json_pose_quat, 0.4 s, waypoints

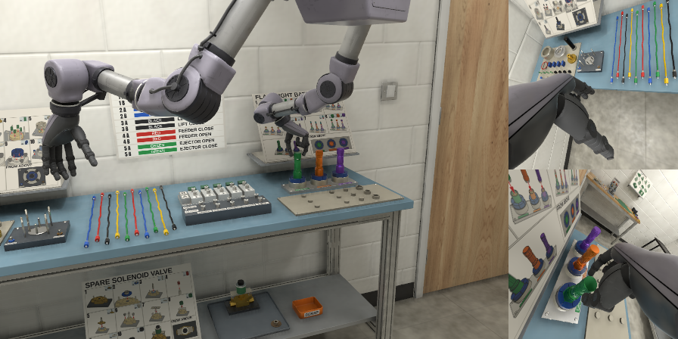R 398 -388 1009, -1 1 -100, -73 -68 0, 21, tips 15 22 124, 23 72 126, 5 45 63, -12 43 56, -28 40 51. L 492 451 1141, -37 -5 -93, -93 -7 37, 96, tips 15 12 123, 26 -105 124, 5 -106 125, -16 -106 122, -40 -102 103. Base. Camera -441 945 1402, 60 -75 -28, -79 -61 -3
{"right": {"position": [0.398, -0.388, 1.009], "rotation": [0.005, -0.916, 0.401, 0.006], "gripper": 0.021, "thumb": [0.015, 0.022, 0.124], "index": [0.023, 0.072, 0.126], "middle": [0.005, 0.045, 0.063], "ring": [-0.012, 0.043, 0.056], "little": [-0.028, 0.040, 0.051]}, "left": {"position": [0.492, 0.451, 1.141], "rotation": [0.144, 0.723, -0.665, -0.121], "gripper": 0.096, "thumb": [0.015, 0.012, 0.123], "index": [0.026, -0.105, 0.124], "middle": [0.005, -0.106, 0.125], "ring": [-0.016, -0.106, 0.122], "little": [-0.040, -0.102, 0.103]}, "base": [0.000, 0.000, 0.000]}

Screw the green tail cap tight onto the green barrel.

{"right": {"position": [0.396, -0.392, 1.008], "rotation": [0.003, -0.999, -0.041, 0.002], "gripper": 0.022, "thumb": [0.015, 0.021, 0.124], "index": [0.022, 0.072, 0.126], "middle": [0.005, 0.044, 0.073], "ring": [-0.012, 0.040, 0.064], "little": [-0.027, 0.038, 0.058]}, "left": {"position": [0.492, 0.451, 1.140]}}
